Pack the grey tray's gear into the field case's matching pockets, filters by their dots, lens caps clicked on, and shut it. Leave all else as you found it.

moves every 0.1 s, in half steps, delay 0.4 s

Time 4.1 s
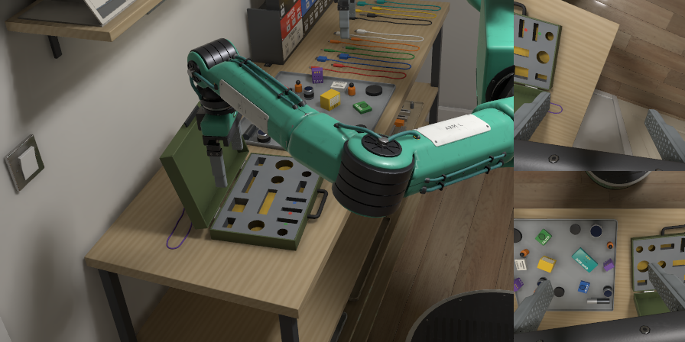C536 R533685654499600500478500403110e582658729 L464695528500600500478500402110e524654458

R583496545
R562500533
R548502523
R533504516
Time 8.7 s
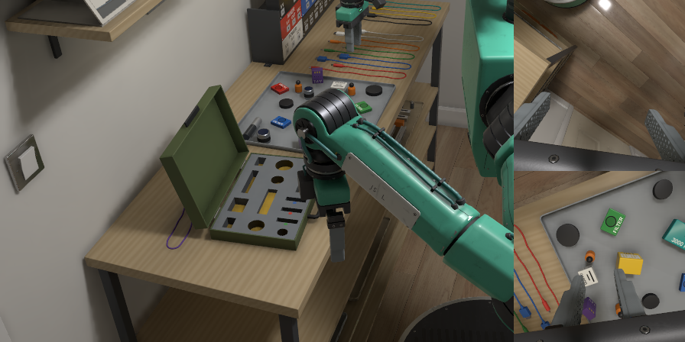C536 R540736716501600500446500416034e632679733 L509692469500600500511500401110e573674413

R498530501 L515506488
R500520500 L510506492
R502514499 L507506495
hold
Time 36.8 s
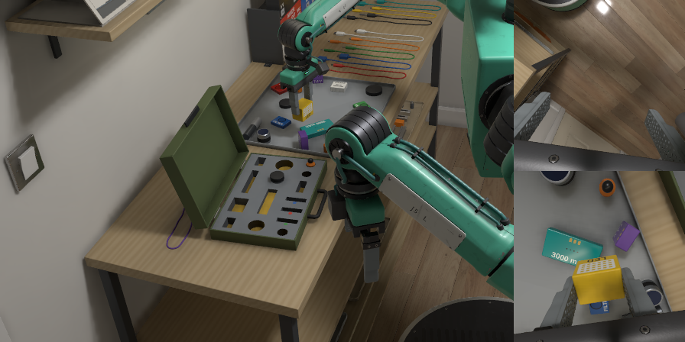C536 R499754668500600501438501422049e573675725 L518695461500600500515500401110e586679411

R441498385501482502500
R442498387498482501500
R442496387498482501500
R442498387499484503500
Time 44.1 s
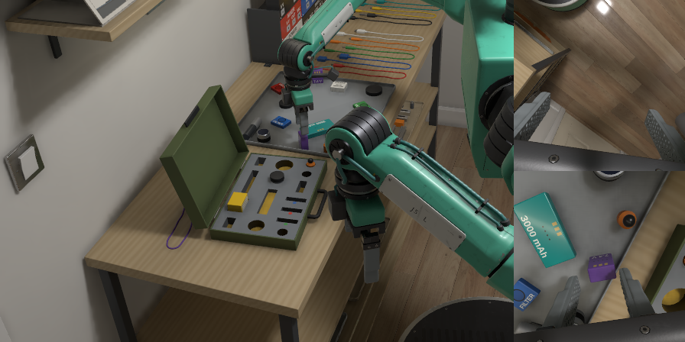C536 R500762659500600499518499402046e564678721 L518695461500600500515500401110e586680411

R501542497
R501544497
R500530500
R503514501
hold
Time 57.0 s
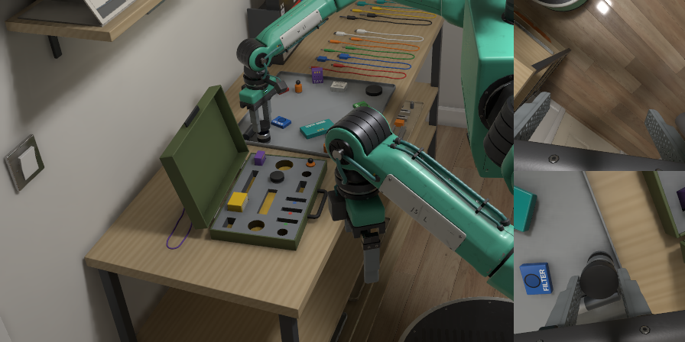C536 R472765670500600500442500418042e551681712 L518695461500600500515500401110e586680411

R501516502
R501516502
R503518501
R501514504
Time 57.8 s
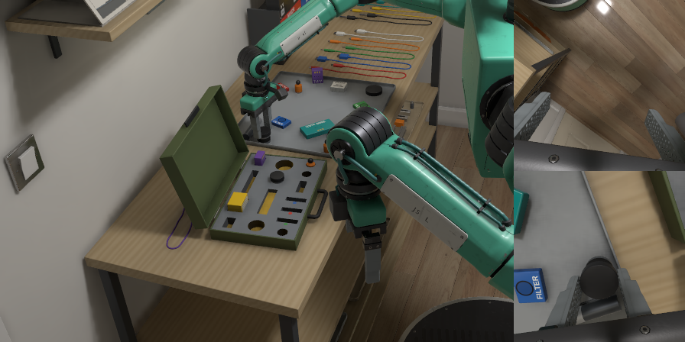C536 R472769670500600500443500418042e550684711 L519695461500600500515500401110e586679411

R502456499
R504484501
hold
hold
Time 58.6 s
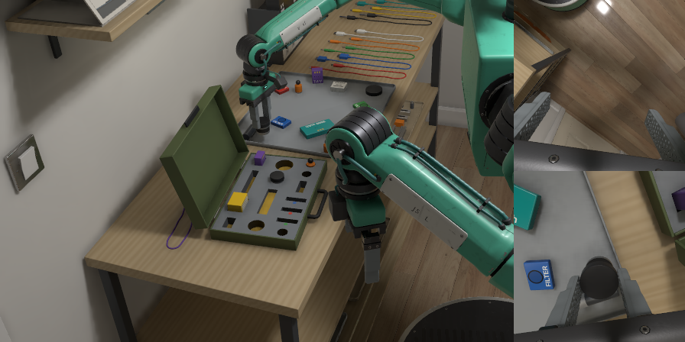C536 R473762670500600500443500418042e551679712 L518695461500600500515500401110e586679411

R533458431
R545478399
R543490379
R530496373e449494452
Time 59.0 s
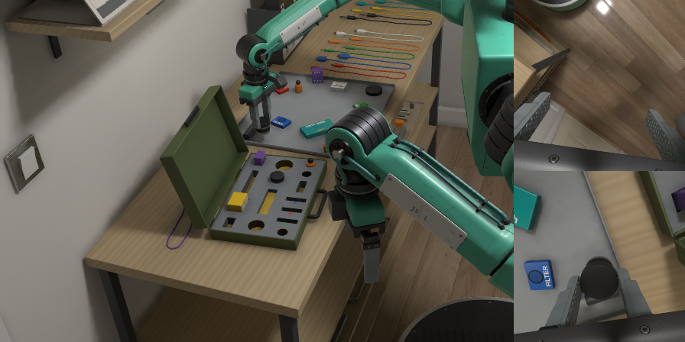C536 R473760669500600500443500418042e551678712 L518695461500600500515500401110e587679411

R516500369
R503498370
R491496370
R484498370
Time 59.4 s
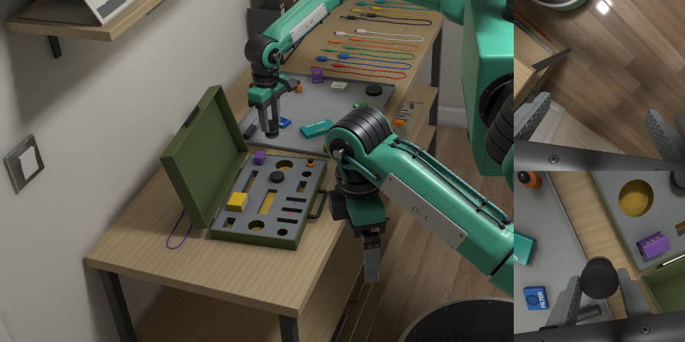C536 R480754650500600500443500418042e548676709 L519695461500600500515500401110e586679411

R478500370e433506394
R472500372501500502500
R469498375
R470498377
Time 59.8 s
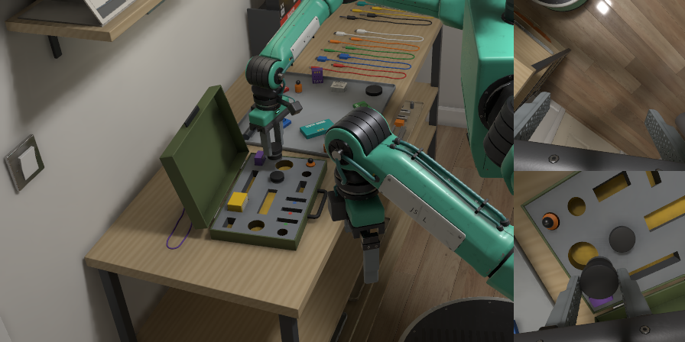C536 R480754623500600500443500418042e534676695 L518695461500600500515500401110e586679411

R473498391
R479502410
R488508434
R492512454
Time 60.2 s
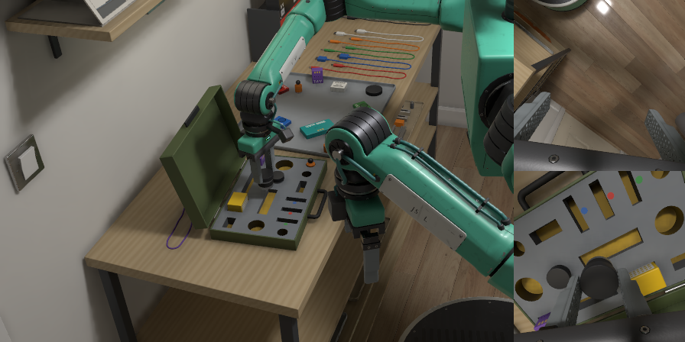C536 R474755596501600501443501418042e521677672 L518695461500600500515500401110e586679411

R495516474
R499516490
R502514499
R503508501
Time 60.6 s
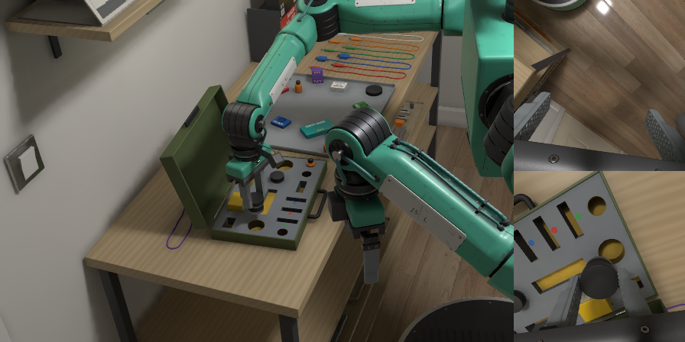C536 R469756576501600501443501418042e516680653 L518695461500600500515500401110e586679411

R503504501
hold
hold
hold
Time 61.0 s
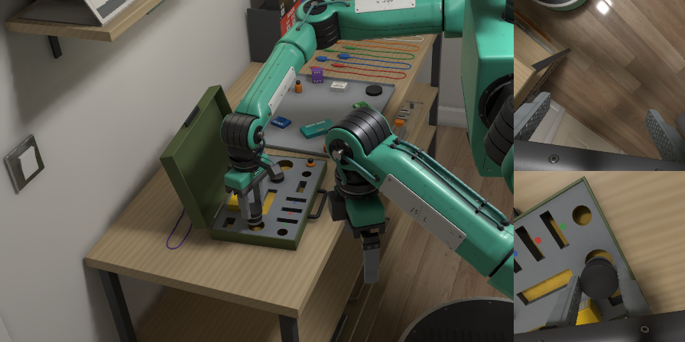C536 R468759572500600500443500418042e515683649 L518695461500600500515500401110e586679411

R505502502499500503500
R506508500
R504510501
R503510501
R503516501
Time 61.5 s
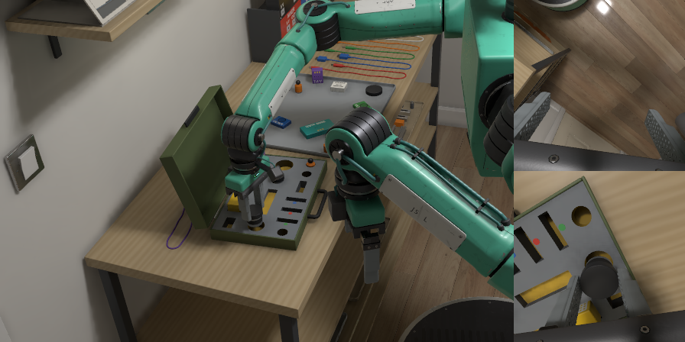C536 R468760572500600500443500418042e515683649 L518695461500600500515500401110e586679411

R504520501
R503522501
R501518502
R501510502
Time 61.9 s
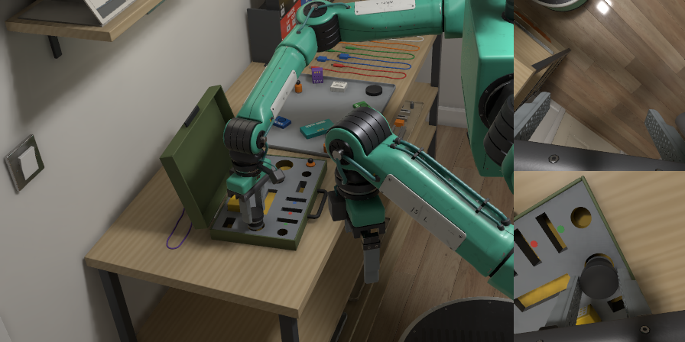C536 R468762572499600500443499418042e515684649 L518695461500600500515500401110e586679411

R503502503
hold
hold
R503498501500502500510
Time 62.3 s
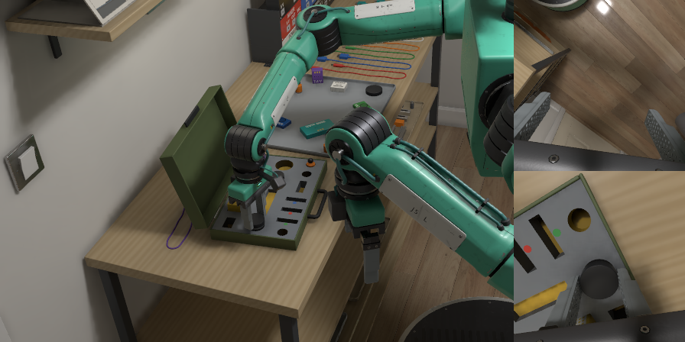C536 R468767572499600500443500418042e515687649 L518695461500600500515500401110e586679411

R501498502500502500509
hold
R503498501
hold
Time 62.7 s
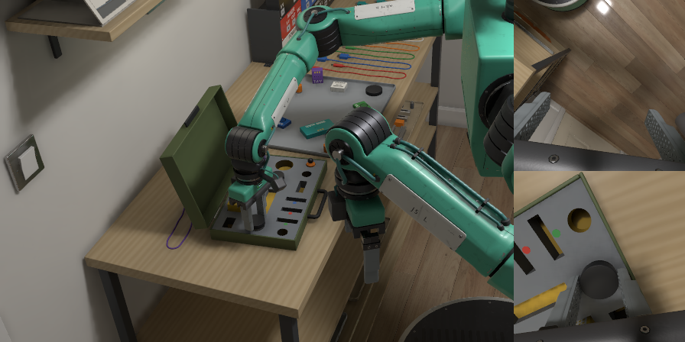C536 R468767572499600500443499418042e515687649 L518695461500600500515500401110e586679411

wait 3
R503468501
R506442511501500502540
R521450554505504507540
R541480600508510512539e516460590 Le497500499
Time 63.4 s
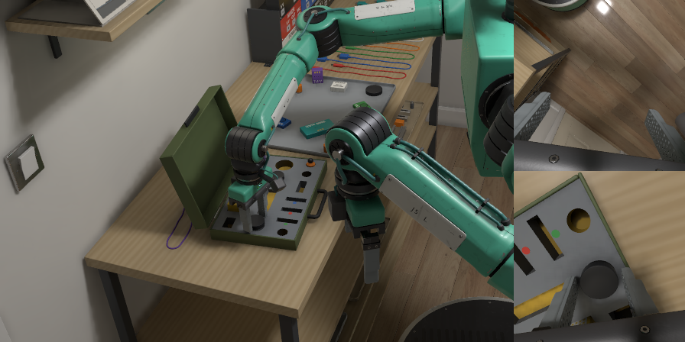C536 R468767572499600500442500419051e515687649 L518695461500600500515500401110e586679411

R550496626512516515500
R552498630515520518500
R551500628517522519500
R553500628522522520500
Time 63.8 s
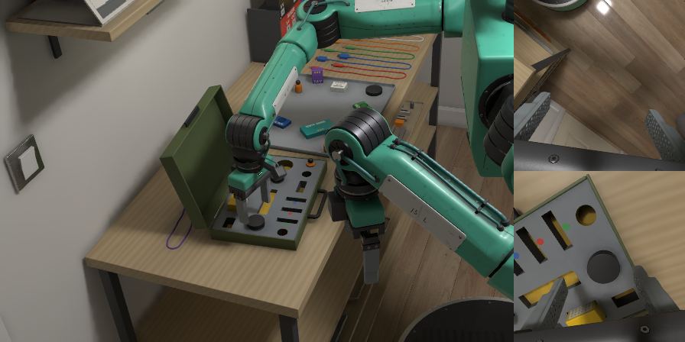C536 R470760575497600502441500419087e516682654 L518695461500600500515500401110e586679411

R553500628524524521500
R553498628527526522500
R552498630526526521500e537478557
R552498630528526520500e535482551 Le496502499
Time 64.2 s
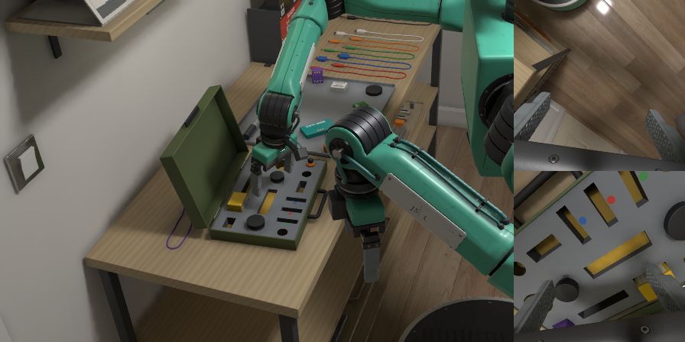C536 R480759601485598513431499427104e523674675 L518695461500600500515500401110e586679411

R552498630529524517500e537490553
R552498630529524515500e536492549
R552502632526522514500e544496554
R551500628524520513500e549500557
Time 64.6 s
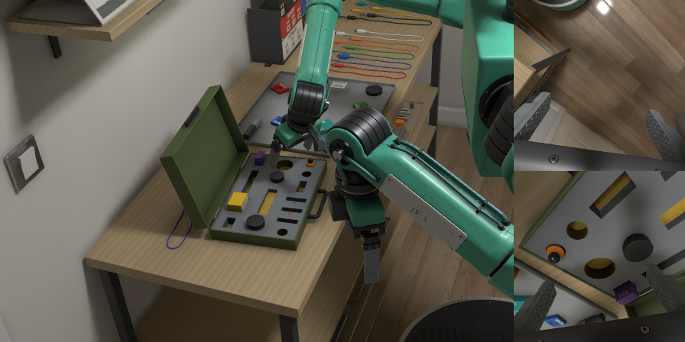C536 R491759627475591533420499440104e531669689 L518695461500600500515500401110e586680411

R547508611520516508500e555528561
R538512591515512505500e550530552
R527524567510508503500e532526531
R517526543507504502500e515522514
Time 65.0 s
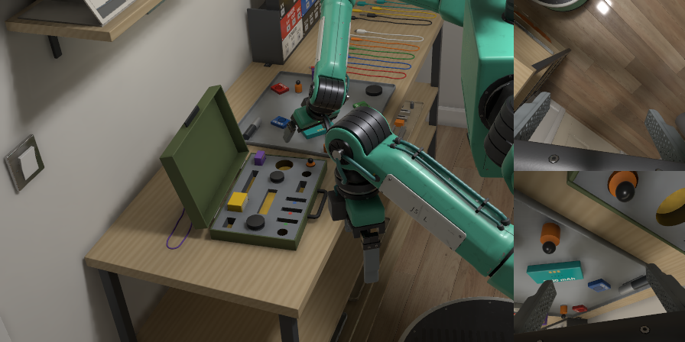C536 R502759654472579554411499455104e540667701 L518695461500600500515500401110e586679411

R510526522504502501500e503520503
R505522509
R501514502
R503510501
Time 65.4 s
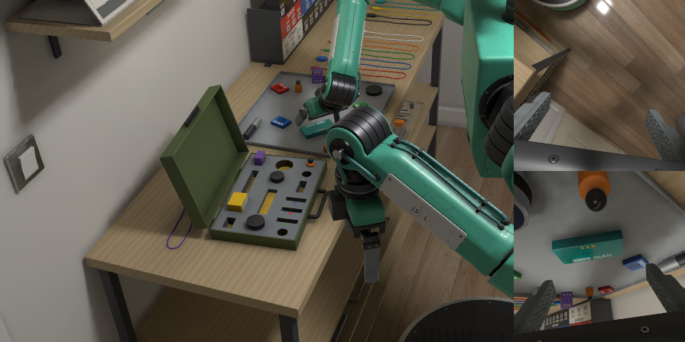C536 R510762673474572564407500463104e550672711 L518695461500600500515500401110e586679411

R503504501
hold
hold
R499516498498502501500
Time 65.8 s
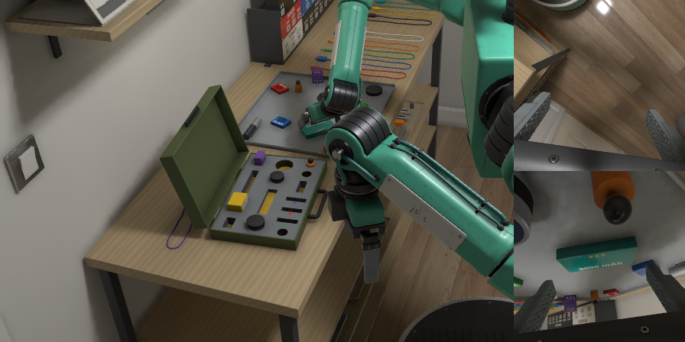C536 R511767676475571566407500464104e551675711 L518695461500600500515500401110e586679411

R499530496496502501500
R501532496
R502524499
R503514501
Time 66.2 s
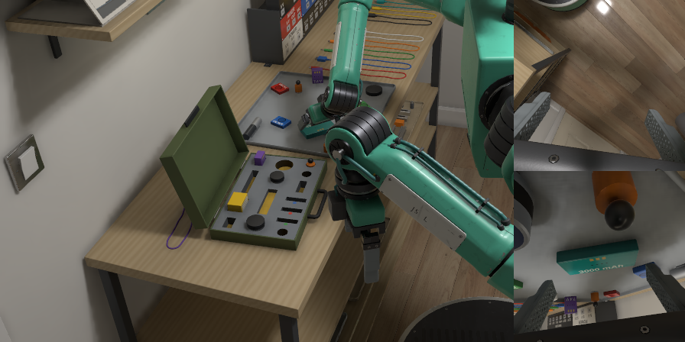C536 R511768676475571566407500464104e550676711 L518695461500600500515500401110e586679411

hold
hold
R502498499500502500460
R503498501500502500460
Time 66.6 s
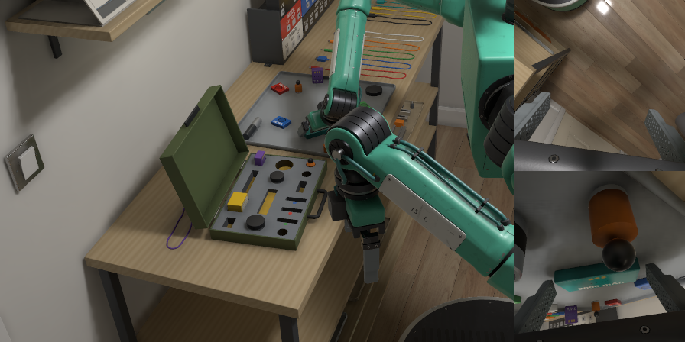C536 R511774675475571565406499465104e549679710 L518695461500600500515500401110e586679411

R501500502500500500460
R501500502500500500490
R503500501500500500490
R503500501500500500490
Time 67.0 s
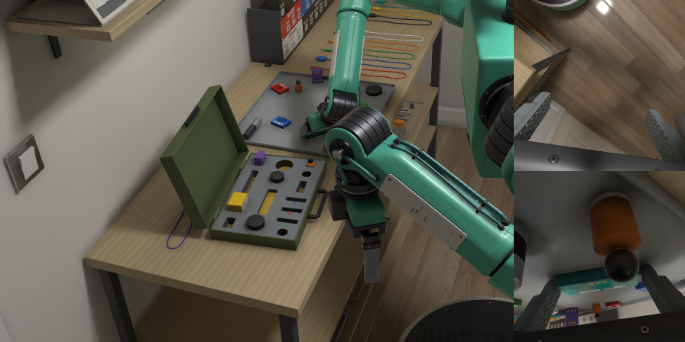C536 R511774675475571565406499465091e549680710 L518695461500600500515500401110e586679411

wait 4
R499468498498502501500
R495434491496506499500
R480412473487518498500
R467414454479534495500
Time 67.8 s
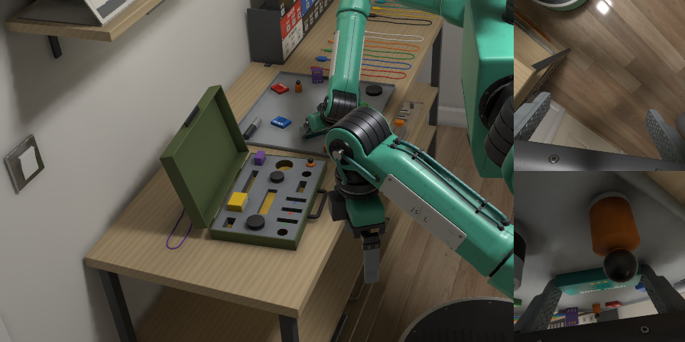C536 R511774675475571566406499465091e549680710 L518695461500600500515500401110e586679411

R457434445470546493500e481472481
R456458441464552494500e481490483
R459474444460556499500e488504489
R463484449459558504500e494512496
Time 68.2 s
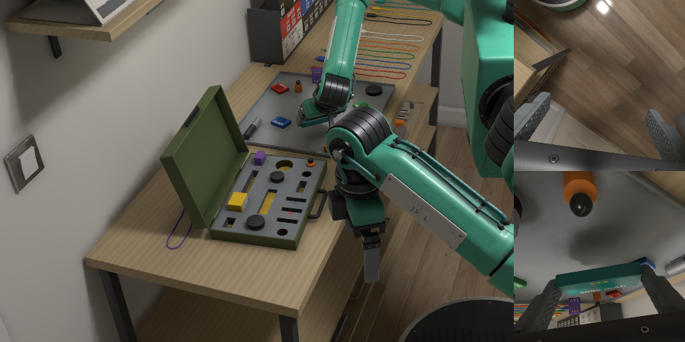C536 R508761671482576562404498474091e550674711 L519695461500600500515500401110e586679411

R466488452460556508500
R467494454460556512500
R467496454462558518500
R468498456465558521500
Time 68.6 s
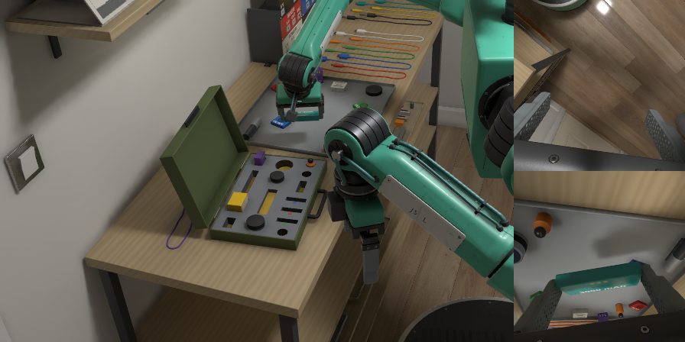C536 R499753659505590542401499513091e547671708 L518695461500600500515500401110e586679411

R470498457466558525500
R470498457468558528500
R470500457471558531500e518514515
R470500456475556532500
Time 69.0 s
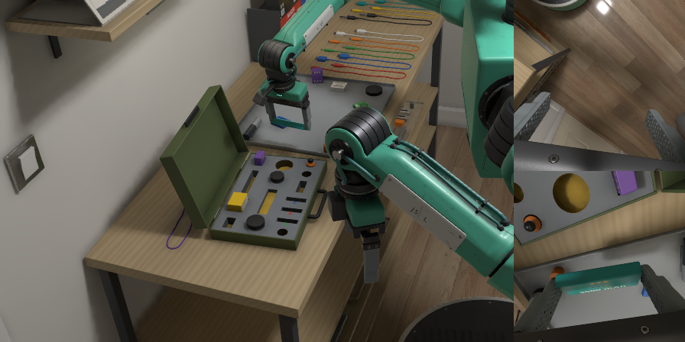C536 R491752650507599513415499552091e548675709 L518695461500600500515500401110e586679411

R468500456478556535500
R469500454482558538500
R468500452487558541500
R468500450491556541500
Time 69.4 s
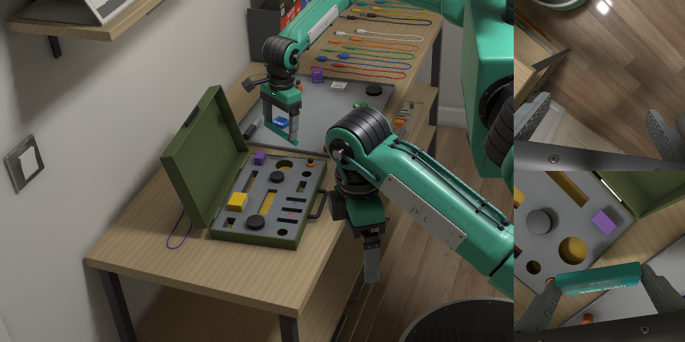C536 R484752640487599492444499583091e552679713 L519695461500600500515500401110e586680411

R462498445496556542500
R459498444499556540500
R461502444502548535500
R465506449504540530500
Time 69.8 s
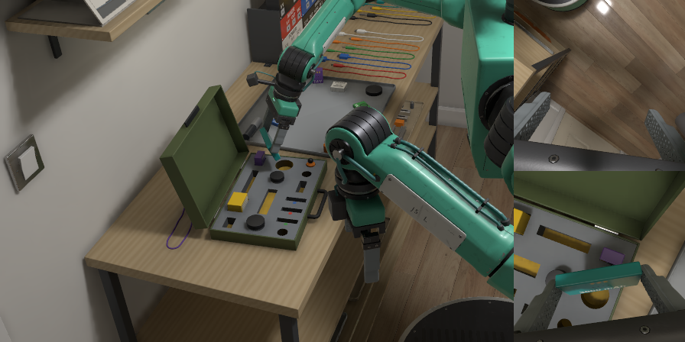C536 R477752631458590493483499598091e551683712 L519695461500600500515500401110e586680411

R474512462503528522500
R485520476503516514500e473524452
R496522489503506508500e486514473
R501520497
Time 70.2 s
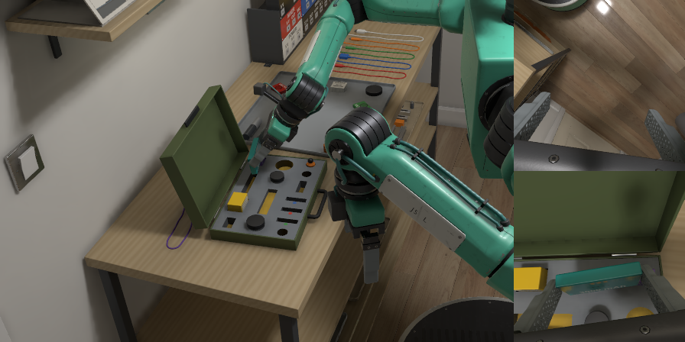C536 R468752620437576513520500598091e539692699 L518695461500600500515500401110e586680411

R503516501
R503510501
hold
hold
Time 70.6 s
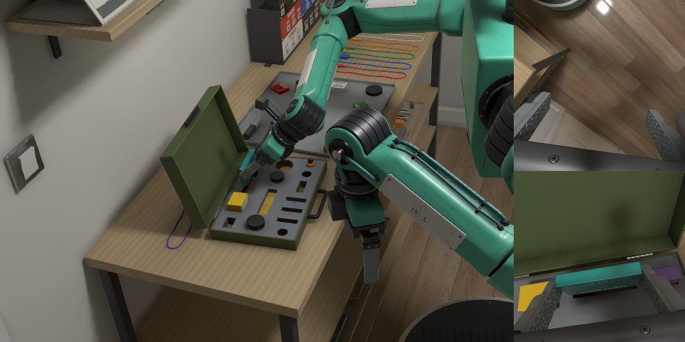C536 R465757615432570521530500595091e533698689 L518695461500600500515500401110e586679411

hold
R501504502
R499510503
R499512503
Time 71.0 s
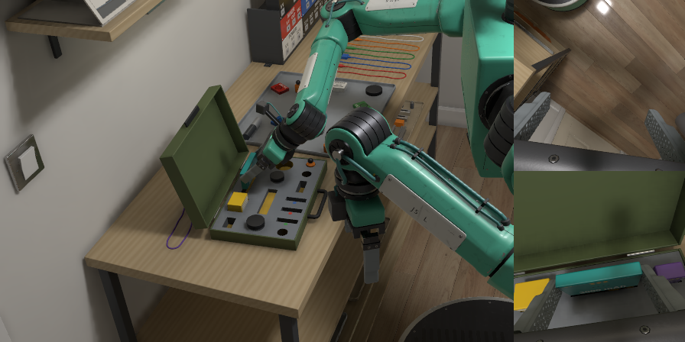C536 R465759615432570521530500595091e533699688 L518695461500600500515500401110e586679411

R501510502
R503514501
R504520501
R504522501
R503520501
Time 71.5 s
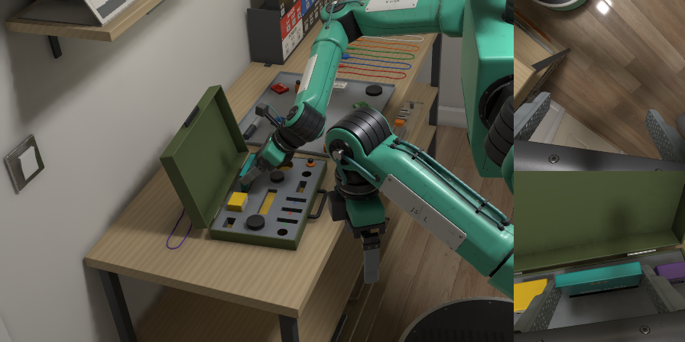C536 R464761615432570521530500595091e533700688 L518695461500600500515500401110e586679411

R501510502
hold
R503498501
hold
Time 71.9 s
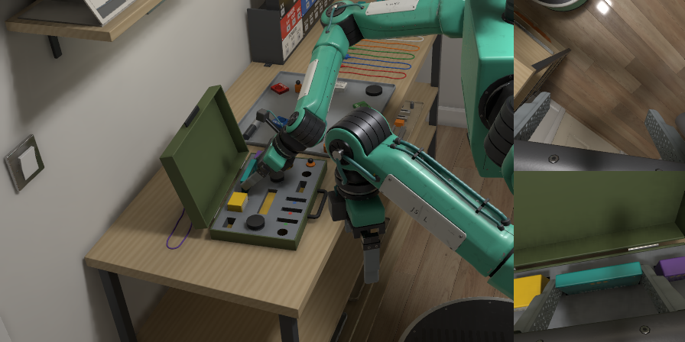C536 R464765615432570521530500595091e533703688 L518695461500600500515500401110e586679411

R503498501498500501510
R503498501498500501509
hold
hold
hold
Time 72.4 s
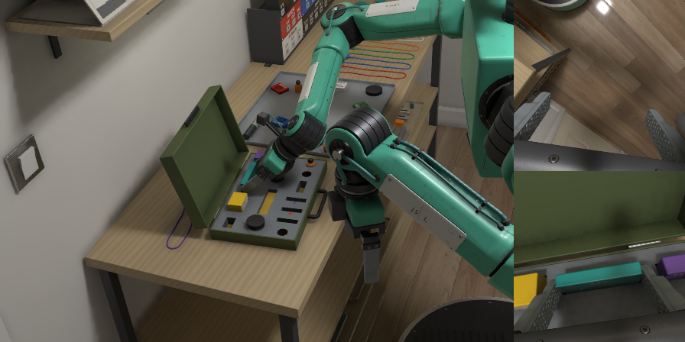C536 R464767615432570521530500595091e533704687 L518695461500600500515500401110e586679411

hold
R503468501e494480500
R507442508500500500462e498466513
R530444538499494496500e523462549
R557470571499486490500e556466587
R573488595498478488500e584468608
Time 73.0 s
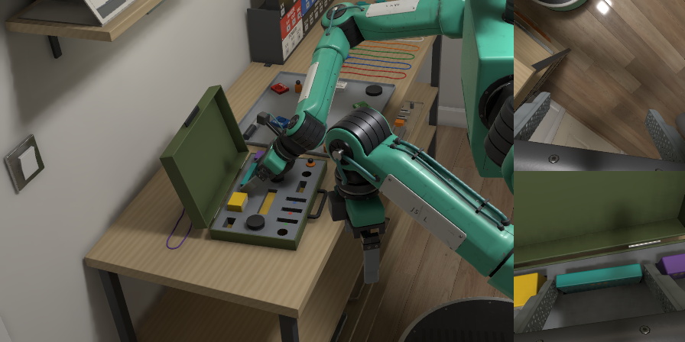C536 R464767615432570521530501595100e533704688 L518695461500600500515500401110e586679411

R582498601497474484500e603464612
R582500603498470482500e616460608
R581498599499468479500e623456597
R581500599500466477500e629458584
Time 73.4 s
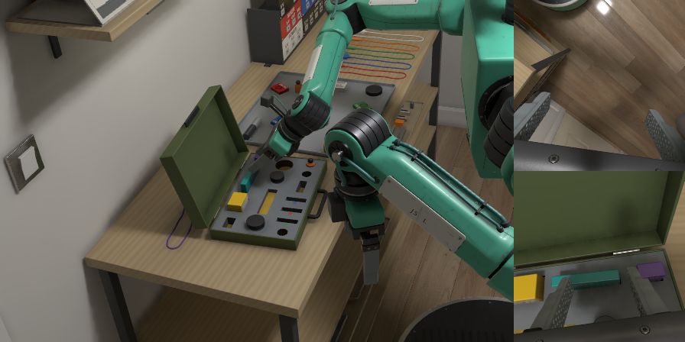C536 R470757622433572517526500597062e539697697 L518695461500600500515500401110e586679411

R581500599500464477500e630456569
R581500599502462476500
R581498599504462475500
R581498599506462475500
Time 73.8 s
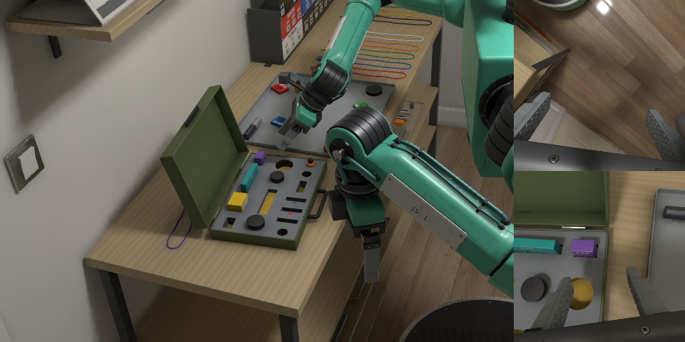C536 R487757642440580503505500600062e562689719 L519695461500600500515500401110e586679411

R579498599507460477500
R579500599509460476500
R582502601511460477500
R582500603514460478500
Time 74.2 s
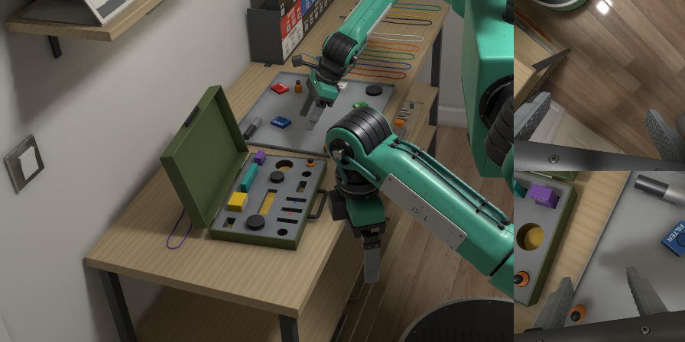C536 R504757662456589491478500598062e590681731 L519695461500600500515500401110e586679411

R582500603516462478500
R583500604516464480500
R585502604515464482500
R586508606514468485500
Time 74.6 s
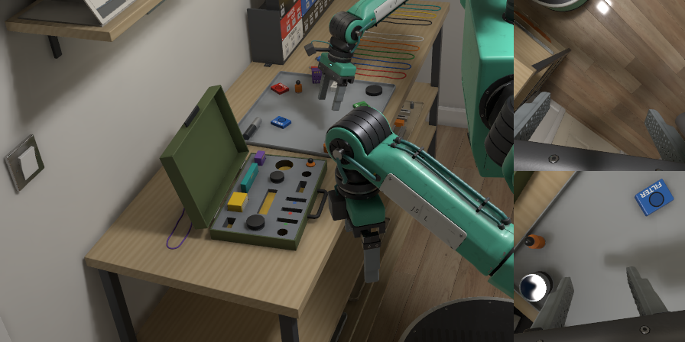C536 R521757682475596486452500588062e613679734 L519695461500600500515500401110e586679411

R582514601515472488500e571508486 Le498498501
R570526586512478492500
R554534564508486493500
R536540543507492495500
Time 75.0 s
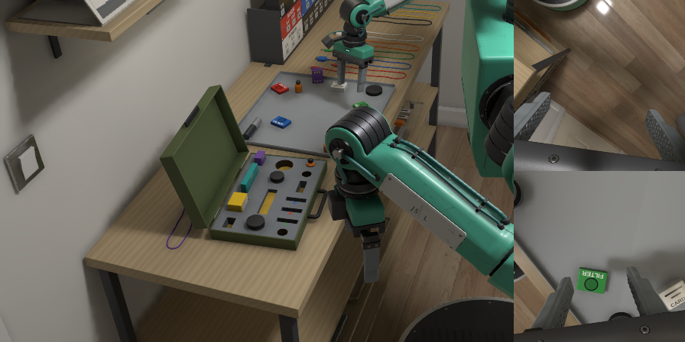C536 R538757703491599492430500571062e630679733 L518695461500600500515500401110e586679411

R519538525
R510530511502498499500
R505520502
R502514499
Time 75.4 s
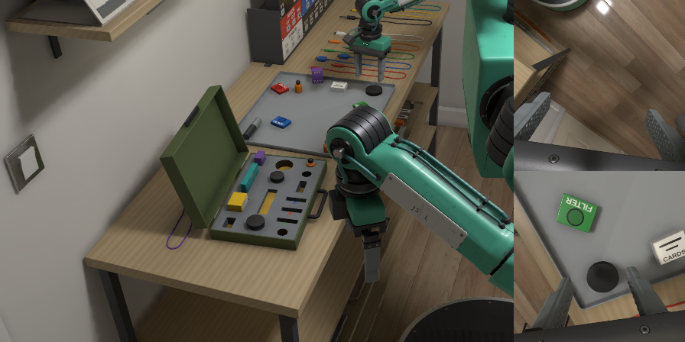C536 R553762721499600498419500559062e642680730 L519695461500600500515500401110e586679411

R502510499
hold
hold
hold
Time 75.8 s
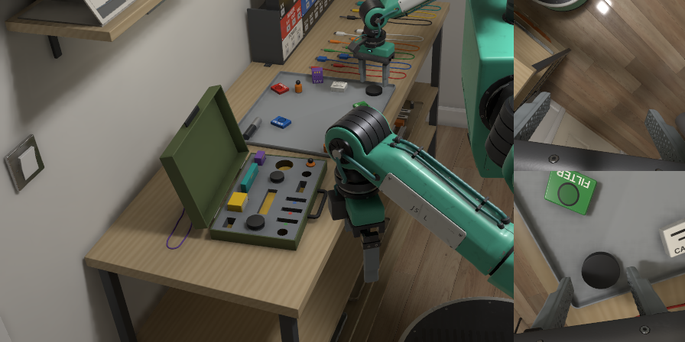C536 R556769724500600500418500557062e642680730 L518695461500600500515500401110e586679411

hold
hold
hold
hold
R501512502
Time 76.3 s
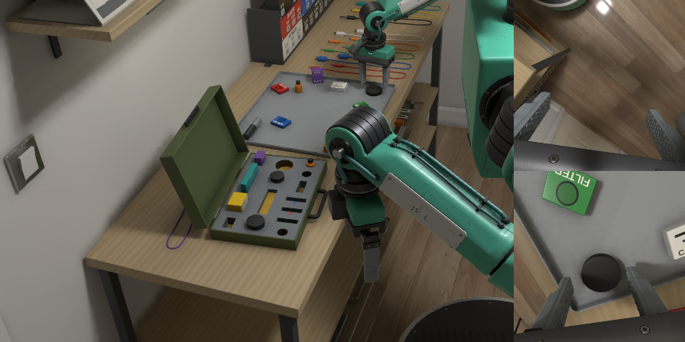C536 R556771724500600500418500558062e642680730 L518695461500600500515500401110e586679411

R499524503499500498500
R499526503
R500520500
hold
R504502499
hold
